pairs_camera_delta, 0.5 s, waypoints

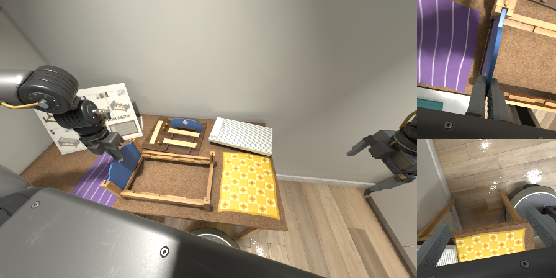R 487 94 436, 0 64 77, -8 77 -64, 110. L -353 66 539, 1 64 77, 99 9 -8, 6. Base. Camera 638, 0 -64 -77

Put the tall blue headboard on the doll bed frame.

R: position x=+0 y=+0 z=+0 | L: position x=+0 y=+1 z=+1 rotation rx=-0.1 ry=+0.1 rz=-0.1 grip=+25
